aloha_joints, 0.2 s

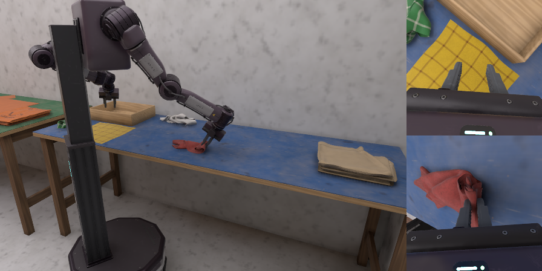R joints 32 1 25 32 -62 -86 3, 464 -164 31, -33 40 -86, 54 -66 -52, 10. L joints -66 -2 14 135 29 -58 37, 130 421 156, 8 46 -88, 94 -32 -8, 43. Torso joints 908. Base. Camera -232 -1310 576, 48 81 -35, 86 -51 0
[-1.158, -0.043, 0.246, 2.361, 0.499, -1.008, 0.649, 0.39, 0.553, 0.014, 0.443, 0.554, -1.089, -1.509, 0.051, 0.09, 0.908, 0.000, 0.000, 0.000]

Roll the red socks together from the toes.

[-1.158, -0.044, 0.247, 2.361, 0.497, -1.008, 0.650, 0.39, 0.448, -0.038, 0.391, 0.786, -1.178, -1.536, 0.180, 0.07, 0.908, 0.000, 0.000, 0.000]
